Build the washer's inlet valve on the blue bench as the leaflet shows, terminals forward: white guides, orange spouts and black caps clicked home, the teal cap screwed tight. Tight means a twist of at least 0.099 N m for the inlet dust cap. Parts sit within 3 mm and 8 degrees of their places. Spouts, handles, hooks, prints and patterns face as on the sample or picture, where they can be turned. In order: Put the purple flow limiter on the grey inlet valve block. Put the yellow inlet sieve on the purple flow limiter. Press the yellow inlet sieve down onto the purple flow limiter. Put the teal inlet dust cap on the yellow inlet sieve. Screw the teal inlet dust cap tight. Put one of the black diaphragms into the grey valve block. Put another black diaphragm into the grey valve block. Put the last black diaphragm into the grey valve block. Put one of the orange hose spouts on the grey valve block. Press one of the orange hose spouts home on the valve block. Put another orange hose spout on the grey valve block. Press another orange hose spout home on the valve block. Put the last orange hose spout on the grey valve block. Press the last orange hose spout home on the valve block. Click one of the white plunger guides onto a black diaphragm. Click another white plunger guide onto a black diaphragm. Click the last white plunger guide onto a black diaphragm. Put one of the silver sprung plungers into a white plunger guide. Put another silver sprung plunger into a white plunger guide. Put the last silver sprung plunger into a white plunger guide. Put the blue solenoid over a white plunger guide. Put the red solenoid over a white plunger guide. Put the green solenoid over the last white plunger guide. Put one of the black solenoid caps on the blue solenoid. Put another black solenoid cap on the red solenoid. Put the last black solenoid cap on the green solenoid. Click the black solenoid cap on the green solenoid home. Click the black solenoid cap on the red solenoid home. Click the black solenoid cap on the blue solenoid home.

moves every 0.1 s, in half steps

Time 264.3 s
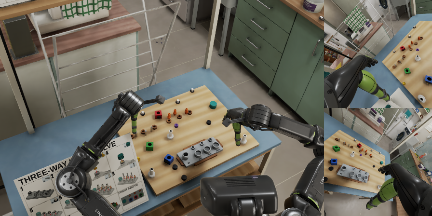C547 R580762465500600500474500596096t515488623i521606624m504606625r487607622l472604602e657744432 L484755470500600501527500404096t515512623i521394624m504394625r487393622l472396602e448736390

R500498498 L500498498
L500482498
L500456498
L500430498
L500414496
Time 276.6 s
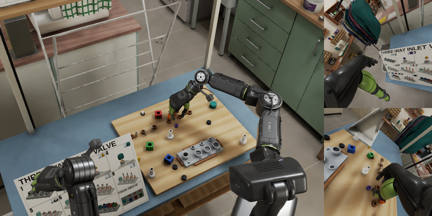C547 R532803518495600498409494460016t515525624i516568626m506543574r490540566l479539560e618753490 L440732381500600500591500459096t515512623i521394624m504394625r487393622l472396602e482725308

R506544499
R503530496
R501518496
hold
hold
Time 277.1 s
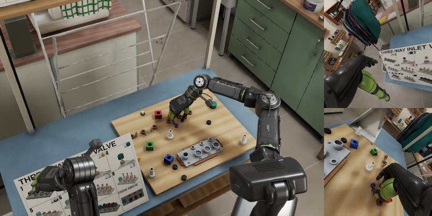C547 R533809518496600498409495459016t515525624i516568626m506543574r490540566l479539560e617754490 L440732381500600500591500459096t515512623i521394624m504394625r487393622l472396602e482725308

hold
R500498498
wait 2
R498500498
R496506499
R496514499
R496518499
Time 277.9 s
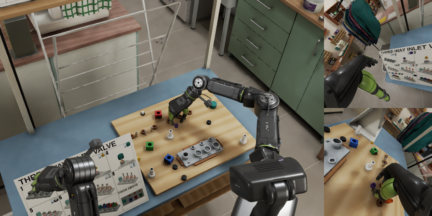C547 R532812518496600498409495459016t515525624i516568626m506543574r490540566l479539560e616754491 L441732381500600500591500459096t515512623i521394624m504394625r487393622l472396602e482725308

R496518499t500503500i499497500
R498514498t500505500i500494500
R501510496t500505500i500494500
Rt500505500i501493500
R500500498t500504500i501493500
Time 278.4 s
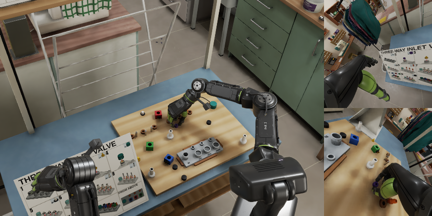C547 R531816518496600498409495460008t515530624i516562626m506543574r490540566l479539560e615754491 L441732381500600500591500459096t515512623i521394624m504394625r487393622l472396602e482725308

Rt500504500i501493500
Rt500503499i500495498m500500499r500500499
Rt501507498i501493497m500500497r500500497l501500498
hold
Rt500510498i501491498m500500497r500500497l501500497
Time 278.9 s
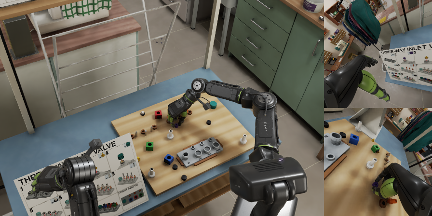C547 R531816518496600498409495460006t515531624i516559626m506544572r490540564l479539558e614754491 L440732381500600500591500459096t515512623i521394624m504394625r487393622l472396602e482725308

Rm500500497r500500497
Rm500500497l501500497
Rm500500497r500500497
hold
Rt501509498m500500497r500501497l500501498
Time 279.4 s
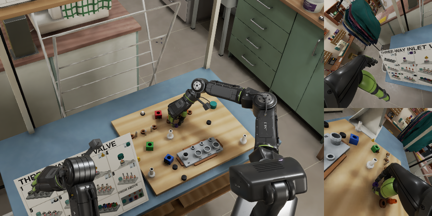C547 R531816518496600498409495460006t515531625i516559626m506544568r490540560l479539554e614754491 L441732381500600500591500459096t515512623i521394624m504394625r487393622l472396602e482725308

R503496496
R503494495
Rm500501498r500501499l500501499
hold
hold
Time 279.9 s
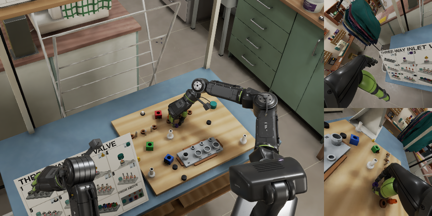C547 R531815518496600498409495460006t515531625i515559626m506545565r490542558l479541552e615754491 L441732381500600500591500459096t515512623i521394624m504394625r487393622l472396602e482725308

R500488498
R500478498
R501464494
R502454488500498500500
R506450473
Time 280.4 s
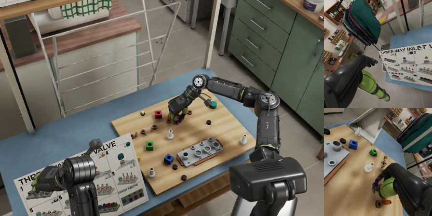C547 R531808517496600498409495459006t515531625i515559626m506545565r490542558l479541552e616754490 L440732381500600500591500459096t515512623i521394624m504394625r487393622l472396602e482725308

R510454451500498500500
R515466428500496500500
R517480409500496498500
R519488398498496498500
R520490394498494498500
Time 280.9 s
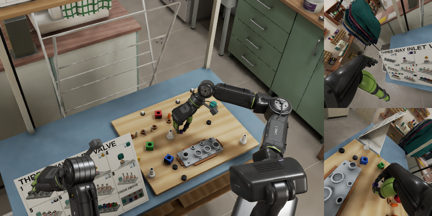C547 R536802495497600498410496456006t515531625i515559626m506545565r490542558l479541552e627758487 L441732380500600500591500459096t515512623i521394624m504394625r487393622l472396602e482725308

R520492394
R517494397498496500500
R516500413498496500500
R512504433500496500500
R508506459
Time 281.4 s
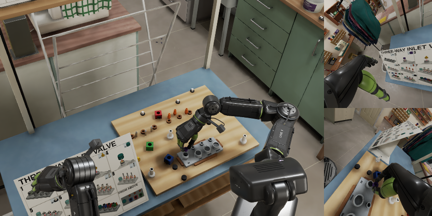C547 R540802473497600498412497453006t515531625i515559626m506545565r490542558l479541552e635761484 L441732380500600500591500459096t515512623i521394624m504394625r487393622l472396602e482725309

R504506478498498500500
hold
hold
R501498496
hold
hold
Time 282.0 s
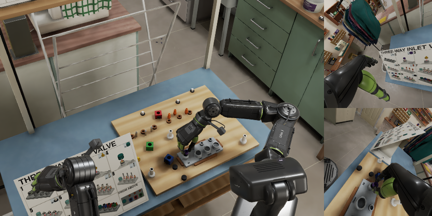C547 R540803471498600497412497452006t515531625i515559626m506545565r490542558l479541552e635762484 L441732381500600500591500459096t515512623i521394624m504394625r487393622l472396602e482725309

R502500498502500500500
R502502498504500503500
R501504496503500505500
R501506496503500505500
R503508496505500505500
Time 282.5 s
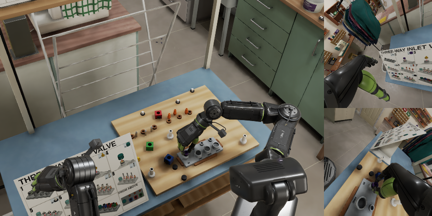C547 R540805471495600500412495452006t515531625i515559626m506545565r490542558l479541552e637762483 L441732381500600500591500459096t515512623i521394624m504394625r487393622l472396602e482725309

R503508496503500505500e505510495
R503506496502500502500e505510497
R500504498
hold
hold
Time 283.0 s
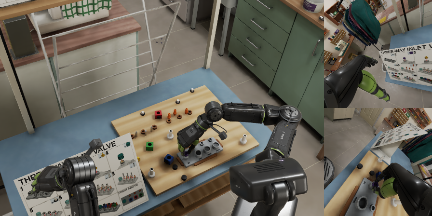C547 R540806471493600501412494452006t515531625i515559626m506545565r490542558l479541552e638764483 L441732381500600500591500459096t515512623i521394624m504394625r487393622l472396602e482725309

hold
Rt501505499i501496499
R500502498t501500500i500499500
Rt500498500i500502500
R503500496t500496500i500504500
Rt500492500i499510499m500500502r500500502l500500502
Rt500494500m500499505r500499504l500498503
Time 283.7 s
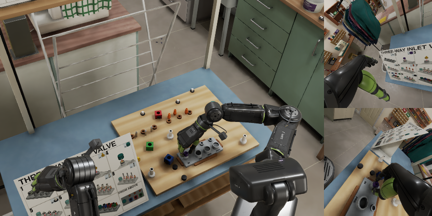C547 R540807471493600501412494452016t515525625i515566626m506545566r490542559l479541553e638764483 L440732381500600500591500459096t515512623i521394624m504394625r487393622l472396602e482725309

R500490498t500499499i499504499m500500504l500498505
R500478498m500499506r500500504l500499504
R496464497m500499505r499501503l500500503
R493456496500498500500r500500502
R476460497500494500500m500500502r500500502l501500502
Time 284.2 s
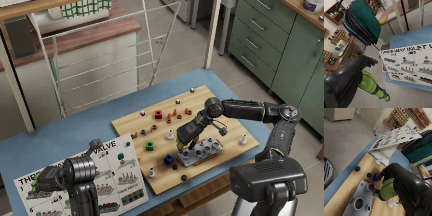C547 R539799471493600500413494451015t515526624i515569625m506543573r490541564l478539558e636763483 L441732381500600500591500459096t515512623i521394624m504394625r487393622l472396602e482725309

R456472497500490500500t500504500i501495500r500499502
R431494496498484500500m500501501
R413512494498480500500i500495500
R403524494498478498500i500497499e388448526
R399528496498476500500t500506499i501493498m500500497r500500498l500500498
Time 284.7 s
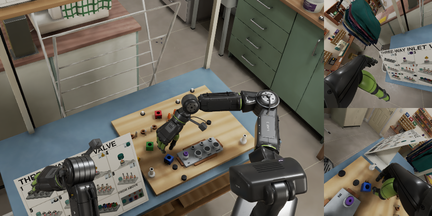C547 R517801471495600498422495437009t515530624i515562625m507544574r490540566l479539560e615752491 L440732381500600500591500459096t515512623i521394624m504394625r487393622l472396602e482725309

R397528495498476502500t500501500i500498500m499500500r500500501l500500499
R401530494498476502500t500504499i500496499m500500499r500500499l500500499
R409526496500480500500t499498501i499504501m500500502r500500501l500500501
R423520496500484500500
R446514495498488502500t500498501e431504486
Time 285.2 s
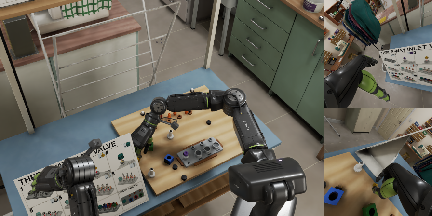C547 R493808470496600495436493424008t515531624i515563625m506544574r490540566l479539559e584750490 L440732381500600500591500459096t515512623i521394624m504394625r487393622l472396602e482725308

R468508496500492502500e457502489
R486500497502496502500
hold
hold
hold
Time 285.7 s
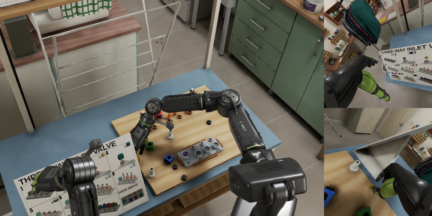C547 R490809469495600495438493422008t515531625i515563625m506544574r490540566l479539559e578750489 L441732380500600501591500459096t515512623i521394624m504394625r487393622l472396602e482725308

R500504498
R500508498
R500514498
R500518498t500506500i501496500
R502516498
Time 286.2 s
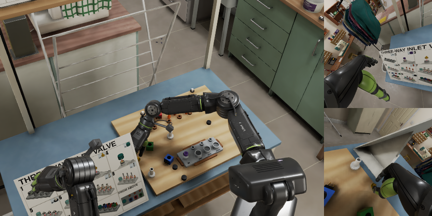C547 R490813470495600495438493422005t515533625i516561625m506544574r490540566l479539559e578752489 L440732380500600500591500459096t515512623i521394624m504394625r487393622l472396602e482725308

R502508498t500506500i501496500
R500502498t500505500i500496500
Rt500505500i500496500
R500498498t500505500i500496500
Rt500504499i500497499
Rt500507497i501493497m500500498r500500498l500500498
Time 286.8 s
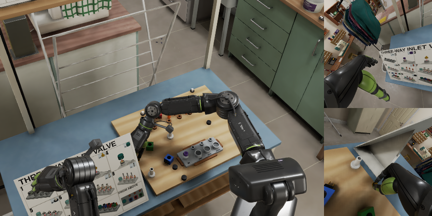C547 R489814470495600495438493422000t515539625i516558626m506544574r490540566l479539559e577752489 L441732380500600500591500459096t515512623i521394624m504394625r487393622l472396602e482725308

Rt501511495i502489495m500500497r500500497l501500497
Ri502489496m500500497
Rt501512496m500500497r500500497l501501497
Rm500500497r500500497
Rt501508498i501493498m500500497l500500498
